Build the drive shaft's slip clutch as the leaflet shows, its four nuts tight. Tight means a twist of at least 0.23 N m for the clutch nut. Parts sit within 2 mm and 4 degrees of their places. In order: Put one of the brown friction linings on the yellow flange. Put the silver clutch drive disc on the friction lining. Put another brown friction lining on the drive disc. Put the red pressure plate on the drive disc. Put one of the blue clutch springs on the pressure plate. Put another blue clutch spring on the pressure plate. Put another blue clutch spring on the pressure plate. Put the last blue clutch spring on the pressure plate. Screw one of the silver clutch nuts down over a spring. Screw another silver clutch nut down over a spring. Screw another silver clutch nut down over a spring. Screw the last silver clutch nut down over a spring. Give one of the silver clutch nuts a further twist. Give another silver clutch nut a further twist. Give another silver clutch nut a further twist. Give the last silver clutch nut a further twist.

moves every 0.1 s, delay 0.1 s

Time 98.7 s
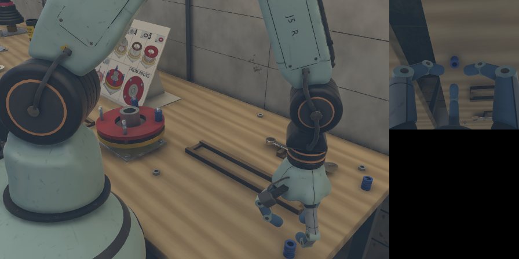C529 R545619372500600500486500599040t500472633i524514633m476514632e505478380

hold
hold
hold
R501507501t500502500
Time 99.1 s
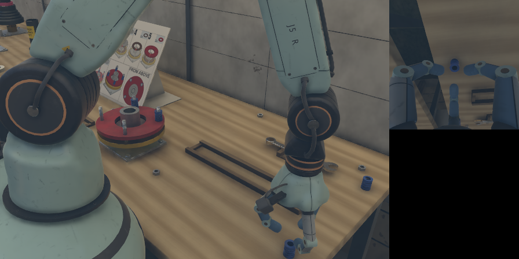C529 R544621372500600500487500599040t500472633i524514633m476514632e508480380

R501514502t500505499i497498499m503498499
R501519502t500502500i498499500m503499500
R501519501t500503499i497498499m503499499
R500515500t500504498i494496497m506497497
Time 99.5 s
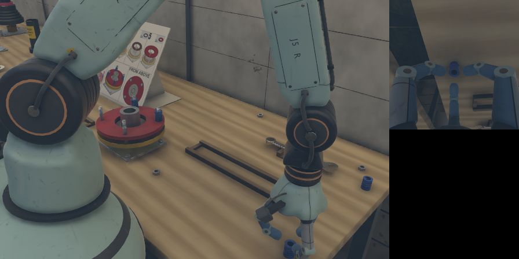C529 R545627372500600500487500599034t500475633i522513632m478513632e512484381

R500511500t500499500i500500501m500500501
Rt500498501i501501501
R500502500
hold
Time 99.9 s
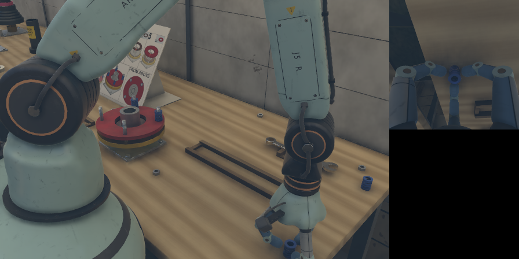C529 R545631372500600500487500599032t500476632i521512632m479512632e516487380

Rt500505500i496498500m504497500
hold
Rt500505500i496497500m505497500
Rt500504500i496497500m505498500
Rt500503500i496497500m505498500
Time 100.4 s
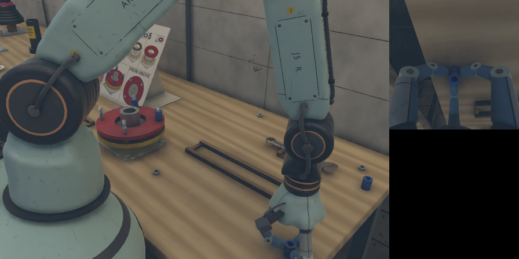C529 R545631372500600500487500599024t500480633i517510633m483510633e516487380

Rt500503500i496498500m505497500
Rt500500499i498499499m502499499
Rt500502497i495498496m504497496
Rt500505496i492496494m508496494
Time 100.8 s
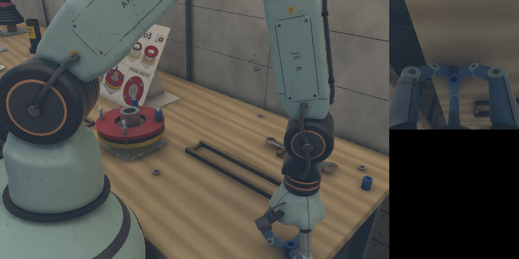C529 R545631372500600500487500599019t500482633i515508633m486508634e516487380

Ri491495494m509495494
Rt500505497
Ri492496495
hold
hold
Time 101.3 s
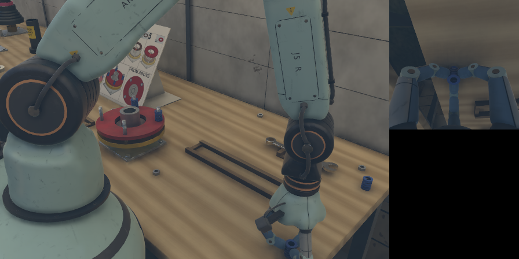C529 R545631372500600500487500599017t500483631i514508632m486507632e516487380

R499490501
R497478502
R491466508500500499500
R485457514501500498500
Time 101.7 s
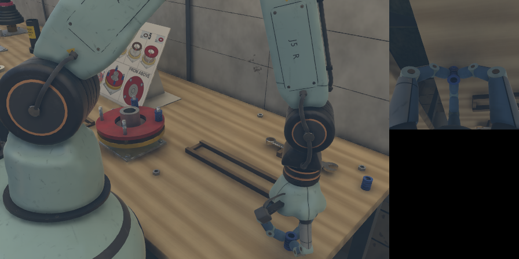C529 R544625373500600500487500599017t500483631i514508632m486507632e512484381

R478451520502500496500
R472448525503501495500
R469447527503501495500
R469448527503501496500
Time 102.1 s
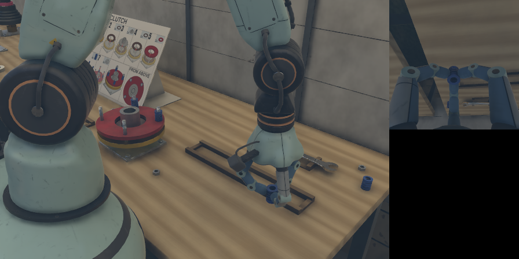C529 R534603383507600502488499599017t500483631i514508632m486507632e489468384

R469449529503500496500
R467451530504500497500
R464455532504501498500
R462459535504501498500
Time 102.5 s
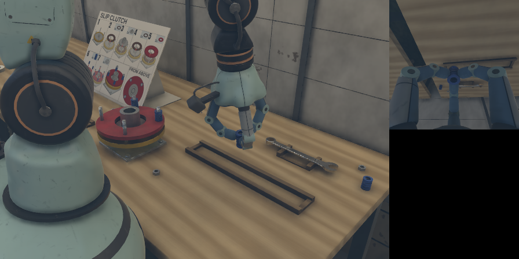C529 R520582396514599506489495599017t500483631i514508632m486507632e455459383

R459465538504500499500
R456471541504500501500t500505498i493495495m508496494
R454479543504500503500
R453486544505500504500
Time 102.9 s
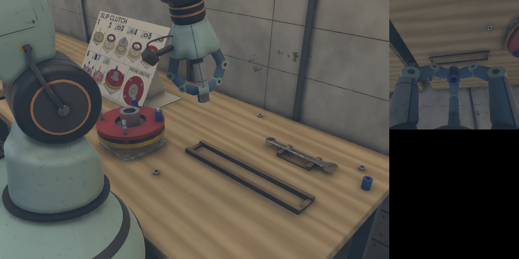C529 R502567413517598511489491599017t500483632i514507632m486507632e432460368

R452493545505500505500
R451500546504500505500
R451506546502500506500
R450510547501500506500
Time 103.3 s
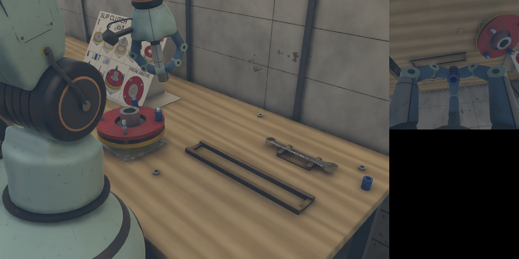C529 R482565433512598516491485598017t500483632i515507632m487507632e440460355

R451515546500500505500
R451519545499500505500
R453524544497501504500
R454529543495501504500
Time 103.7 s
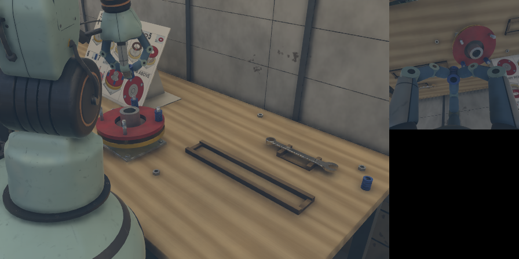C529 R462572452506599514492487599017t500483632i515507632m487507632e455458371

R455533542494500504500
R457536540493500503500
R462536535494501503500
R469534529495501503500
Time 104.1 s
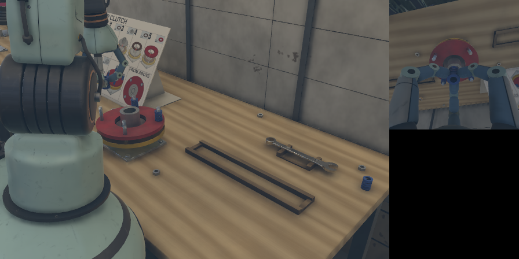C529 R444586470502600503494497600017t500483632i515507632m487507632e454462402

R480529519497500502500
R490523510
R496513504
hold
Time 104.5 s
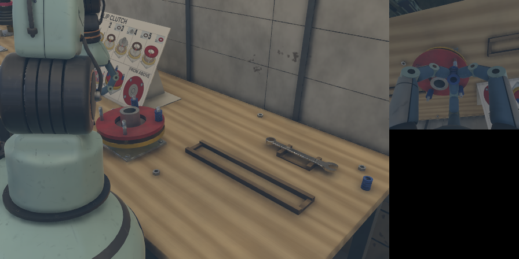C529 R437597477500600499494501600017t500483632i515507632m487507632e450470420

R500501500500500500500
hold
R500501501m507495496
R502506502
R503511503
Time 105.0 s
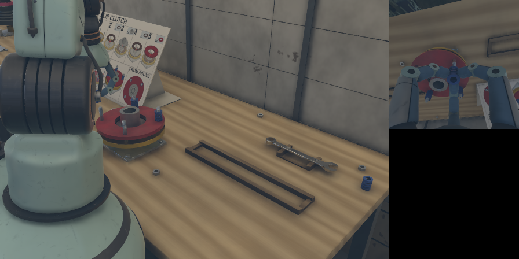C529 R437598477500600500494501600017t500483632i515507632m487507632e450470421

R503512503
R502511502
R501511500
R500513500
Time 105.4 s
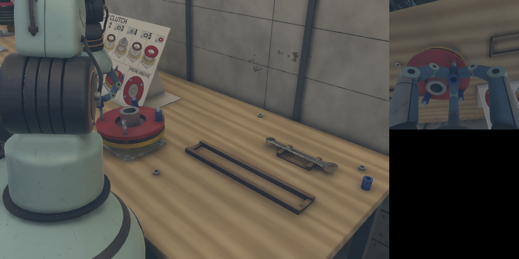C529 R438603478500600499494501600017t500482632i515507632m486507632e450473425

R500517500
R500520500
R500517500
R500510500
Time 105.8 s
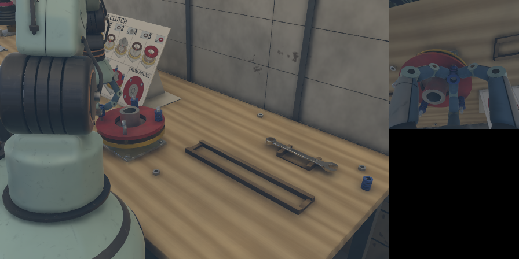C529 R438610478500600499494501600017t500482632i515507632m486507632e449476430

R500505499
hold
hold
Rt500503498i496498498m504498497
Rt500501500i499500500m501500500
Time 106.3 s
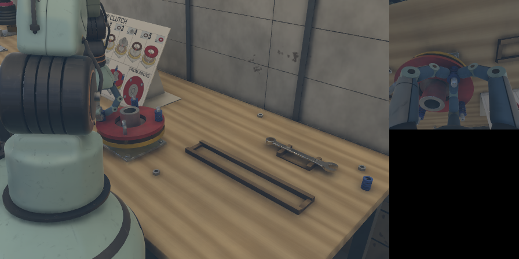C529 R438613478500600499494501600018t500482632i515507632m486507632e449477432

Rt500498500i502501500m498501500
Rt500496500i504502500m496502500
Rt500494501i505503500m494503500
Rt500495500i504503500m495504500
Rt500498500
Rm499501500
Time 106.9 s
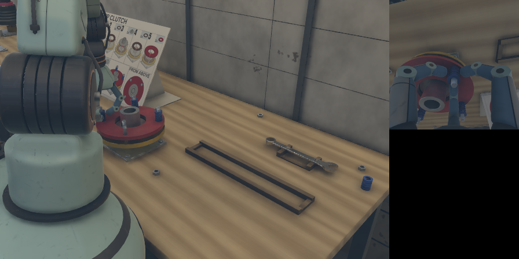C529 R438613478500600499494501600029t500477632i519510632m481510632e449478432

R500495500
R500485500i500501500
R500473500
R500462500i500500501
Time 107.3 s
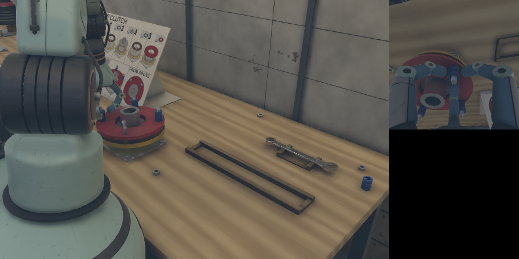C529 R438610478500600500494500600031t500476632i520511632m480512632e449476430

R508461498t500496500i504502500m496502500
R521469493502501499500i504502500
R538480488505501498500i503502500
R552488484507501497500
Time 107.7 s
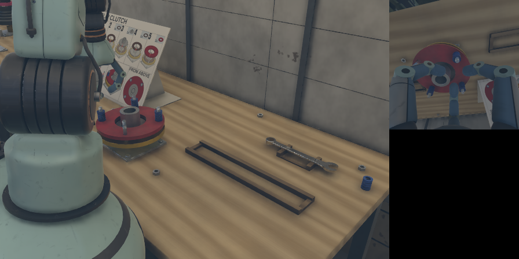C529 R442594477501600501495499600037t500474632i523513632m477513632e452468418

R559493481508502496500
R563496480508502496500
R563498480508502495500
R563499480506502495500
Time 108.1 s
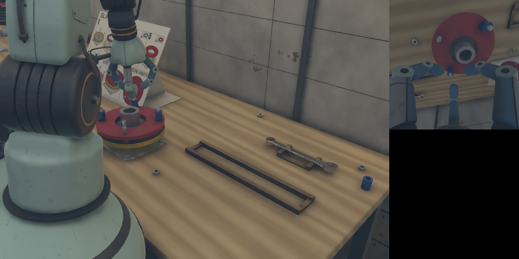C529 R467591468505599513497487599039t500472632i524514632m476514632e459463404

R564499480505502495500
R564499480504503494500
R564499480503503493500
R564499480502503493500
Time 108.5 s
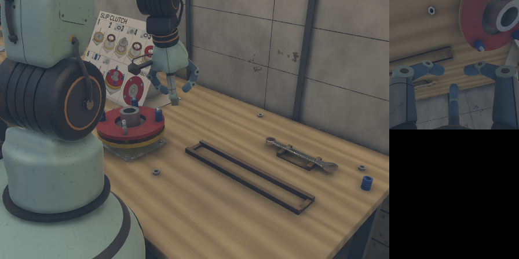C529 R494590459513597521499479598039t500472632i524514632m476514632e463462396

R564500481501503493500
R565501481500503493500
R564503480499502494500
R564504480498502495500
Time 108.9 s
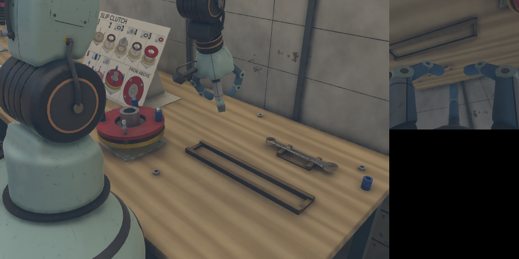C529 R521590450522595522501477597039t500472632i524514632m476514632e469463397

R565507480498503497500
R565511481497503499500
R564514481496503500500
R563518482496502502500
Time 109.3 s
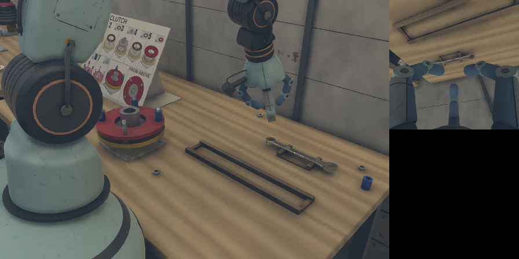C529 R549592440526595519503480598039t500472632i524514632m476514632e483468400

R562522482495502505500
R561526482494502508500
R559528483493502509500
R558530484493502509500
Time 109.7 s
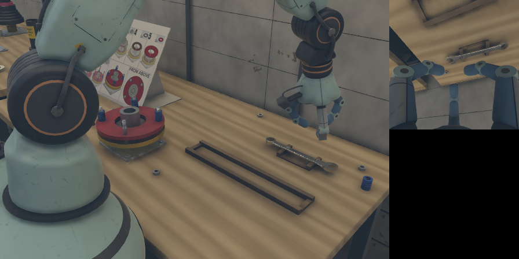C529 R575601431518598511507487599039t500472632i524514632m476514632e504482402

R553531485494502509500
R547531487494502508500
R535529490495501506500
R519523495497500503500
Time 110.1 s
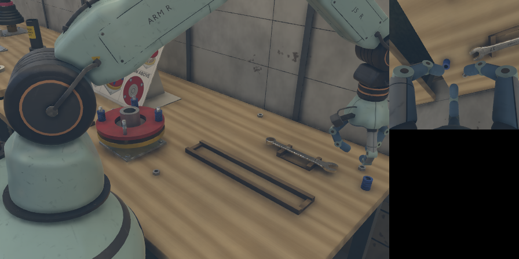C529 R598614423503600501511498599039t500472632i524514632m476514632e525506403

R507515499
R502507500
hold
hold
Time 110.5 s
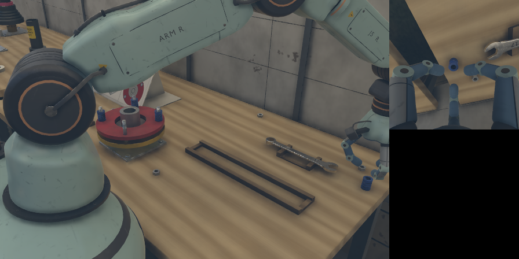C529 R603621422500600499511501599039t500472632i524514632m476514632e530517403

hold
hold
R500507500t500501500
R500514499t500503500i497498499m503499499
R501518499i498499500m503499500
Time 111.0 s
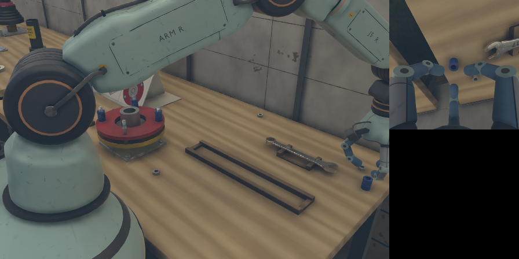C529 R603622422500600499512501599039t500473632i524514632m476514632e530517403

R501518499t500502499i497498499m503499499
R500515500t500499501i500500501m500500501
R500510500t500501500i497498499m503498499
R499506500t500499501i500500501m500500501
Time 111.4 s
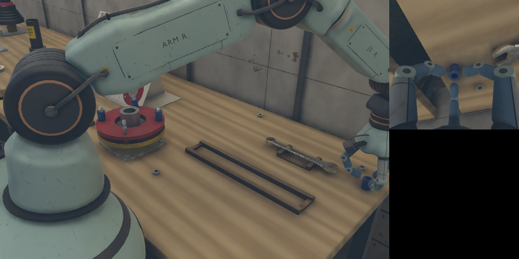C529 R604630421500600499511501599034t500475632i521512632m478513632e532522404

Rt500500501
Rt500500501
Rt500505500i496498500m504498500
Rt500506499
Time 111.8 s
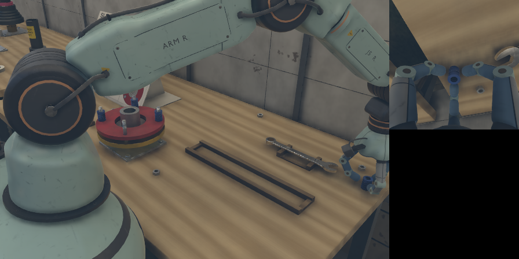C529 R603631421500600499511501599033t500475633i521512633m479512633e532522404

Ri496497500m504497500
Rt500504500i496497500m504497500
Ri496498500m504497500
Rt500503500i495498500m505498500
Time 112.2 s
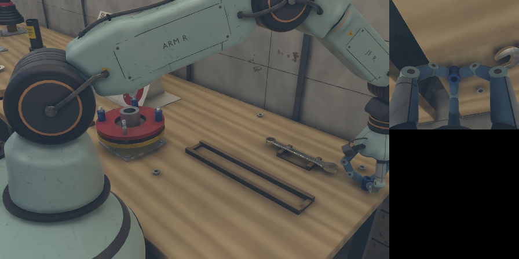C529 R603631421500600499511501599021t500481633i516509633m484509633e532522404

Rt500499500i500500499m505498500
Rt500501499i497498498m503499498
Rt500504497i493496495m506497495
Rt500505497
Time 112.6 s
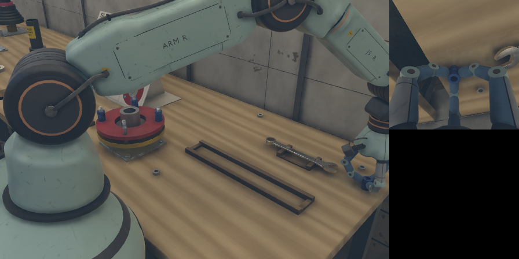C529 R603631421500600499511501599018t500482633i515508633m487508633e532522404

hold
Ri494496496m504498497
hold
hold
R499489500
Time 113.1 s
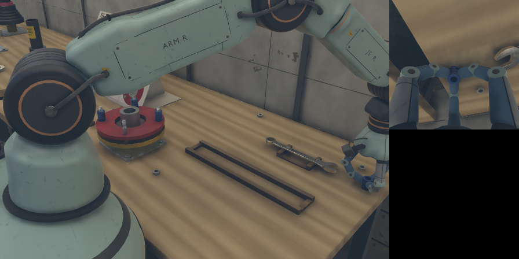C529 R603631421500600499511501599017t500482632i514508632m487507632e532522404

R496477501501500499500
R483467503503500496500
R468460506504500493500
R456455509505500490500
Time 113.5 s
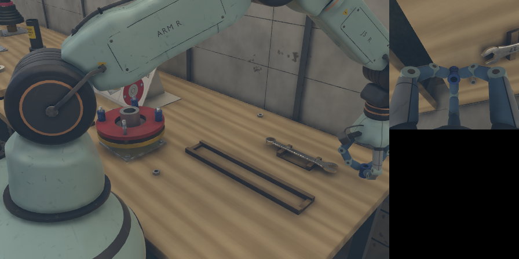C529 R599620423505600502512498599017t500482632i514508632m487507632e528513403

R449457510506500489500
R446459510507499490500t500505497i493495495m505497496
R443461510506499490500i492494495m506496496
R440466511505499492500t500506497
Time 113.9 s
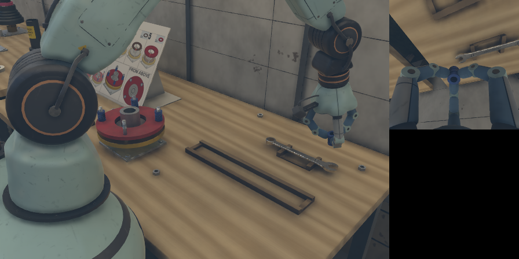C529 R577602428522597511509487599017t500483632i514508632m487507631e507484402

R438472512504499495500t500505497i493495495m506497497
R437478513503499498500t500506497i492494495m507497496
R435483514503499501500
R434489514502498504500
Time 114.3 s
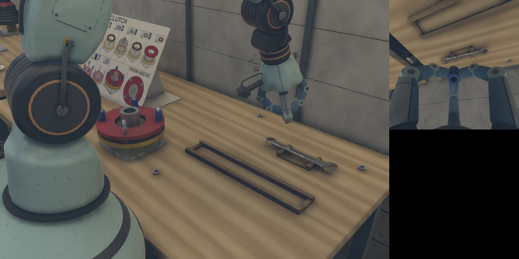C529 R550590435530594517507480598016t500483632i514508632m487507631e483468397

R433494514500498506500i492494494
R433498515499499508500
R433501516498499509500
R433502515497498508500
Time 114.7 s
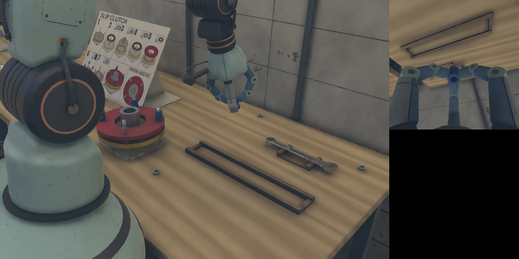C529 R521587442523596518507480598016t500483632i514508632m487507631e467462392

R432503515496498508500
R432504515495499509500
R432506516494499508500
R433507516493499508500
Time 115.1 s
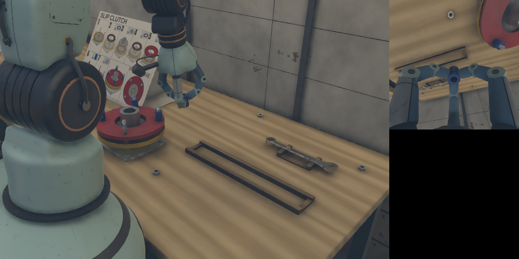C529 R492588449512598513507486599016t500483632i514508632m487507631e461460390

R434508515492499507500
R440511514492499507500
R447514512493499506500
R464517509495499504500i493493494m506496496
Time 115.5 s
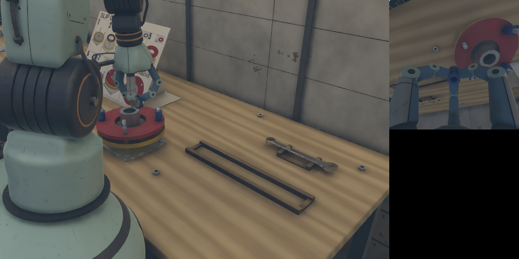C529 R465592455503600503506497600016t500483632i514508632m487507631e459462398

R481517505497500503500
R493511502t500505497i494494495m505497497
Rt500504498i495495496m504498498
hold
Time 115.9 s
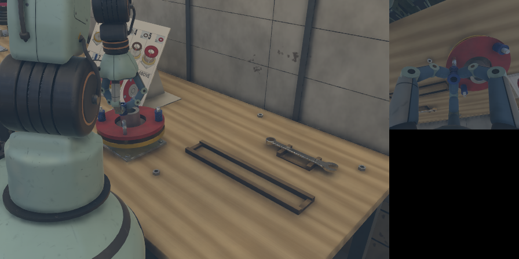C529 R457598457500600499506501600017t500483632i514508632m487507632e458464407

hold
R500507501m503498498
R499513501
R499512501
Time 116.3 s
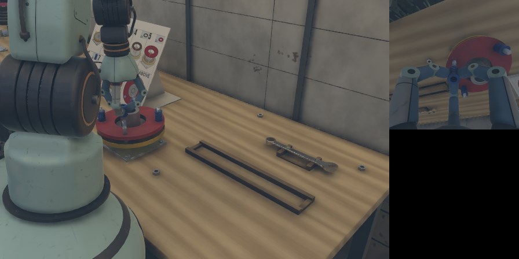C529 R457600457500600499506501600017t500482632i514507632m486507632e458465409

R500509501
R500511500
R500513499
R500517500
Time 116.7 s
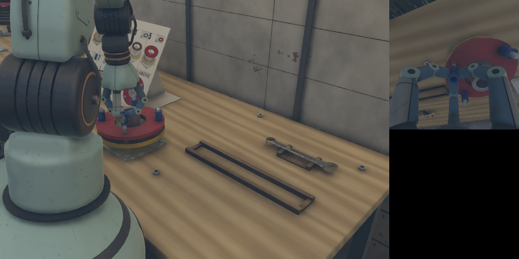C529 R457605458500600499506501600017t500482632i514507632m486507632e458467414

R500519500
R500515499
R500510499
hold
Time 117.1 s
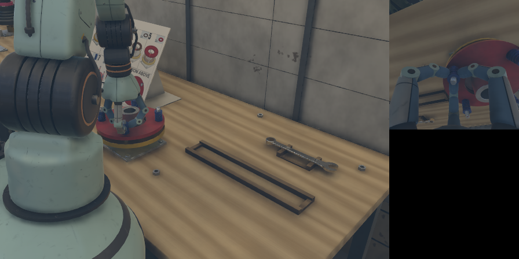C529 R457612457500600499506501600017t500482632i514507632m486507632e459471420

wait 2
Rt500504498i496496497
Rt500501499i498498499m501499499
R500501500t500499500i501500500m499501500
Rt500497500i503502500m497502500
Rt500495500i504503500m496503500
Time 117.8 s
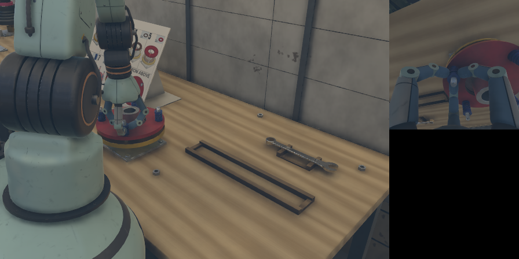C529 R457612457500600499506501600018t500482632i515508632m486507632e459471421

Rt500494500i505503500m494504500
Rt500497500
Rm498502501
R500498500
